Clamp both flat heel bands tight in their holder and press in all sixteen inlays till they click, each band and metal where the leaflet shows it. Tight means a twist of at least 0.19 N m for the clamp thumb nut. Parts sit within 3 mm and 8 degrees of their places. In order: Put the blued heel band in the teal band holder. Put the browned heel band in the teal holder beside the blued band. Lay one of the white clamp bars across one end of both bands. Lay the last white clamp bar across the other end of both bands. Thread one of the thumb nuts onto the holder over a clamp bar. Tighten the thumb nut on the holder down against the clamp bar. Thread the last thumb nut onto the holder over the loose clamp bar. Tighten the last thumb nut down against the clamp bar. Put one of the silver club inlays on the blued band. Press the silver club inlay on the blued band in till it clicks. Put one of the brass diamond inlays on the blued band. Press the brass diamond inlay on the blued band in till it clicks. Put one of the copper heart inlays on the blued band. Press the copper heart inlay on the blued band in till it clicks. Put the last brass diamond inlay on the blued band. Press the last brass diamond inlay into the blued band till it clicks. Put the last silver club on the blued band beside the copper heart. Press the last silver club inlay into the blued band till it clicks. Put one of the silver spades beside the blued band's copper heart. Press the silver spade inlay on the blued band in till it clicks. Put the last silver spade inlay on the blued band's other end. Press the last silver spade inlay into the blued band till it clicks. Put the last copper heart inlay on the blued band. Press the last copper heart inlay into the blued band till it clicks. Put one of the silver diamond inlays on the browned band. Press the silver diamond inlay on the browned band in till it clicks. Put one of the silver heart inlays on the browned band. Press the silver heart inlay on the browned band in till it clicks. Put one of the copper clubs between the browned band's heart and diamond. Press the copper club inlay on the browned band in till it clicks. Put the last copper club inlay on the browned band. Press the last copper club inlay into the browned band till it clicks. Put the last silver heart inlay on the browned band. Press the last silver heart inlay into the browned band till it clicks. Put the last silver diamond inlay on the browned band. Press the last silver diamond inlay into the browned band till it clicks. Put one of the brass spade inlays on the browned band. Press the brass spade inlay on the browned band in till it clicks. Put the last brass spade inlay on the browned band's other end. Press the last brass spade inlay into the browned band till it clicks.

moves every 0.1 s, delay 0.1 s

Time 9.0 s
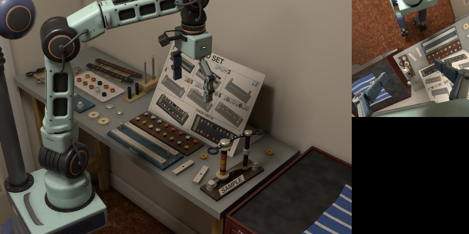C534 R510686559500600500445500583138e428636534

hold
R500498500
R500492500e500492500
R500485500e500484500
R500479500e500480500
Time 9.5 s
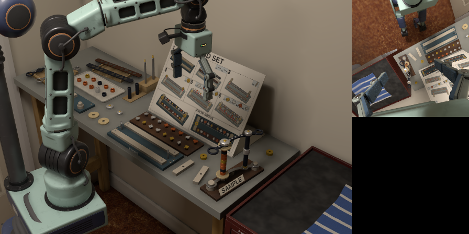C534 R510684559500600500445500583138e428635534

R500475500e501480501
R500476500e501480501
R500479500e500480501
R500481500e500480500
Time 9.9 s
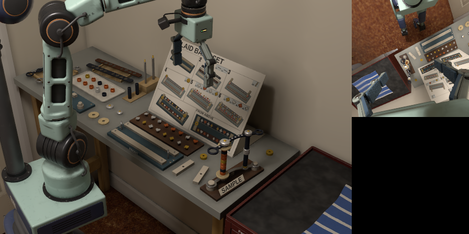C534 R510673559500600500445500583138e428626534

R500481500e500480500
R500480500e500480500
R500480500e500480500
R500481500e500480500
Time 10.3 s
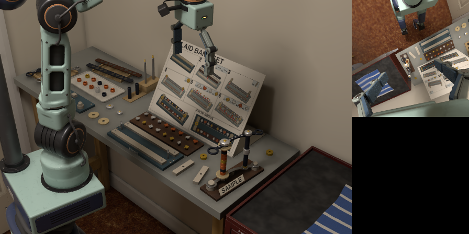C534 R510664559500600500445500583138e428617534

R500481500e500480500
R500484500e499480499
R500491500e499483498
R500497500
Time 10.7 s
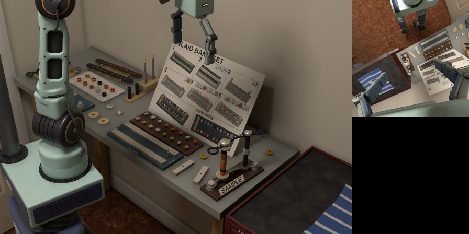C534 R510657559500600500445500583138e428608534

hold
hold
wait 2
B500501500
B499503500
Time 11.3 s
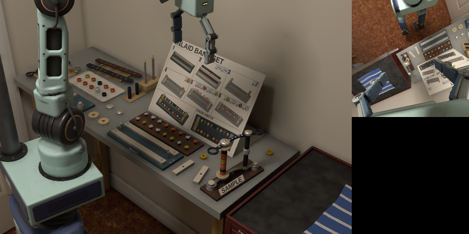C534 R510657559500600500445500583138e428606534

B499507500
B498512500
B498516500
B497520500
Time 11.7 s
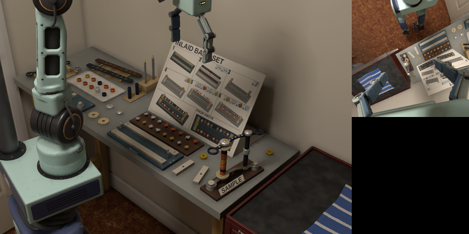C534 R508657561500600500445500583138e426606536

B496523500
B495527500
B495529501
B495532501
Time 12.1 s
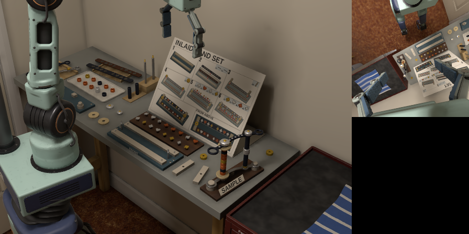C534 R501657568500600500445500583138e419606544

B495534500
B494535500
B494536500
B494537500
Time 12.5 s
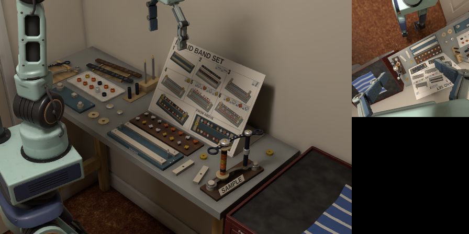C534 R491657580500600500445500583138e409606555

B494538500
B494537501
B494536501
B494535500
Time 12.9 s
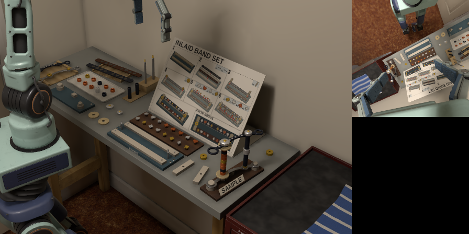C534 R480657592500600500445500583138e398606567

B495534500
B495532500
B495529500
B496526500
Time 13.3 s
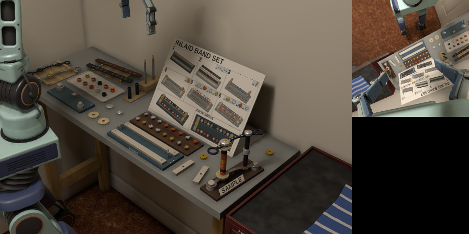C534 R469657604500600500445500583138e387606578

B497523500
B497519500
B497516500
B498512500
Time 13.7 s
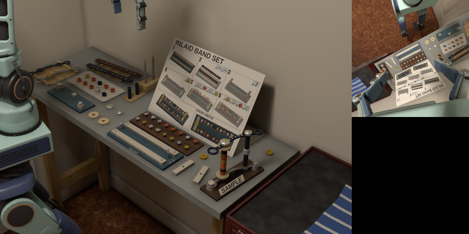C534 R462657611500600500445500583138e380606586

B499508500
hold
hold
hold
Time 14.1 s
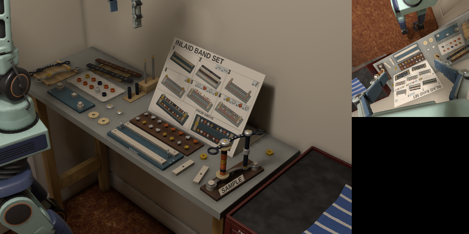C534 R460657614500600500445500583138e378606589

hold
hold
R507506503500500500460
R516512507500500500460
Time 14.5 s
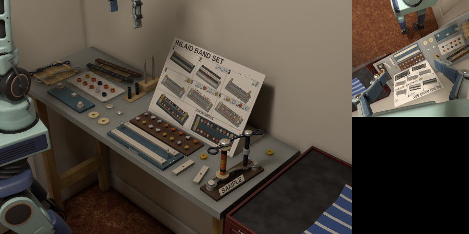C534 R460657614500600500445500583138e378606589

R527521512500500500460
R534527516500500500460
R535531518500501500460
R532531520500502499460
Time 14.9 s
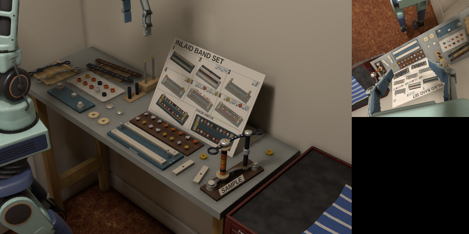C534 R470665619499600500445499583103e386608600

R517530526500505499460
R500530532500509499466
R488530537500512499500
R482529539500513499500
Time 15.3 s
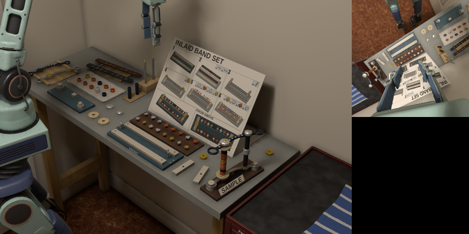C534 R478679630499600500451500587045e393612610

R481529539500513499500
R481529539501513499500
R481530540501514500500e491503515
R481529539501514500500e493505519
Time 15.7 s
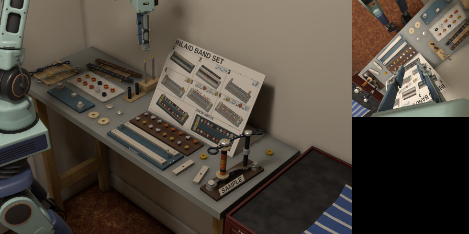C534 R470692647500600499470500595040e389612614

R481529540500513500500
R481529539500513500500
R481529538501514500500
R480529539501514500500
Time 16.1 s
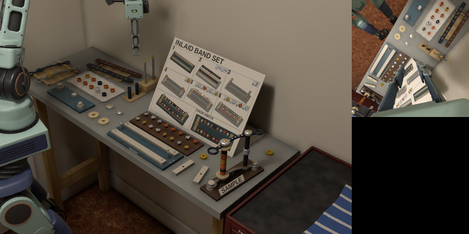C534 R461705665500600499491501600040e386615623

R481529539501513500500
R481530540501513500500
R481529539501513500500
R481528539501513499500
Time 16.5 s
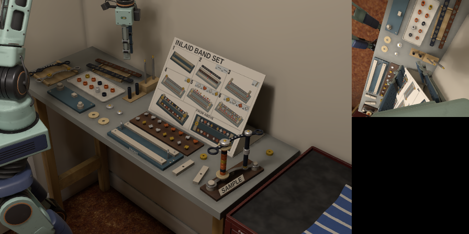C534 R452719682499600500512501599040e384620634

R480529540501513499500e491520529
R480529540501513500500
R480527539501512500500
R480527540501511500500
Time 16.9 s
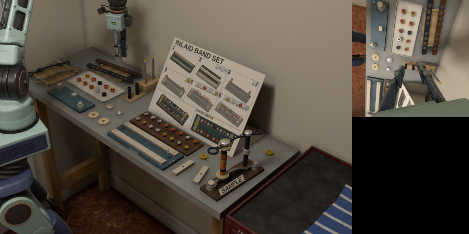C534 R443732699500600500532500595040e381629646

R479527540501511500500
R479527540501511500500
R480527539501511500500
R481527537501510500500
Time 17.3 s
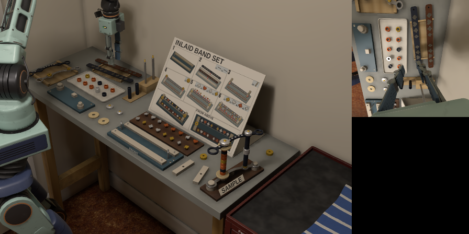C534 R433744717500600500548500588040e378640657

R485527531501508500500
R490525521501506499500
R495520511
R498513504501501500500
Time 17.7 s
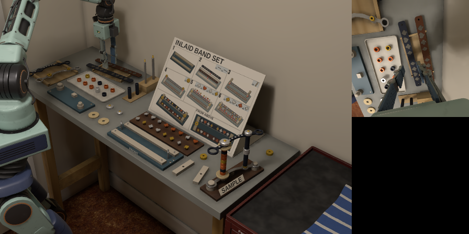C534 R426756730500600499559500580040e376653665

R500506501
hold
hold
hold
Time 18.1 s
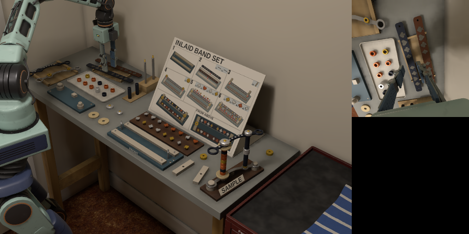C534 R426760731500600500560500580040e377655667

hold
R500503501500499500500
R499507503
R498512504500499500500e498510505
R498515504500499500500
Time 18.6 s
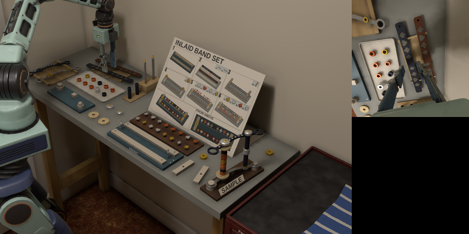C534 R426761731500600500559500580040e377656667

R499512503
R500508501
hold
hold
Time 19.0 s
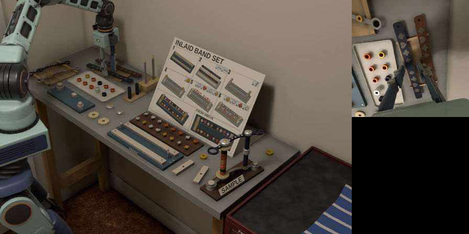C534 R425766733500600500559500581040e377659669

R500500500500499500500
R500500500500499500476
hold
hold
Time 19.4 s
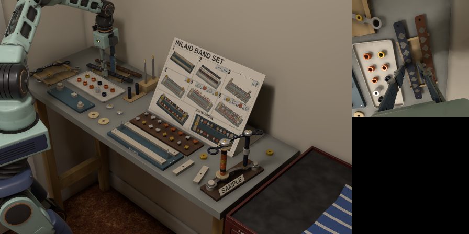C534 R425766733500600500558500581037e377660669

hold
hold
hold
hold
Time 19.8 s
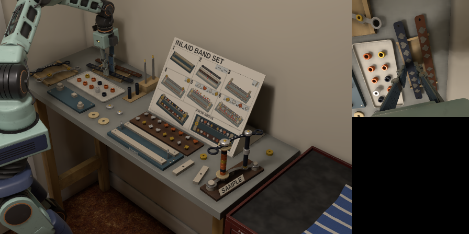C534 R425766733500600500558500581025e377659669

hold
R500490499
R501479498500499500500
R503467493500493500500
R505463484500485500500
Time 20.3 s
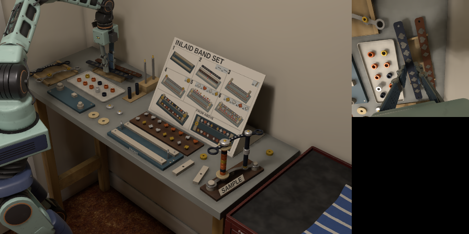C534 R425761732500600500556500583025e376657668

R509472470500472500500
R514485458499460500500
R516492452499454500500
R517493449499451500500e514468472
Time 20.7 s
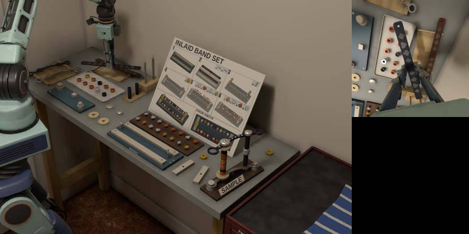C534 R430750718500600501511499599025e378642659

R517494448499451500500e515472471
R517496449499452500500
R518498449499453500500
R519499448499454500500
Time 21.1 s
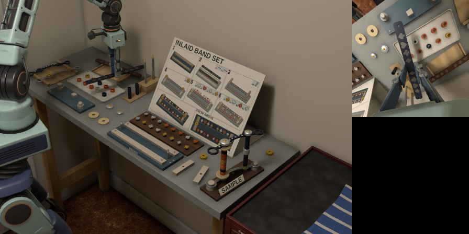C534 R438748695500600501440499580025e386629645

R519500448499455499500
R519500448499455499500
R519499449499456500500
R520500448498457500500
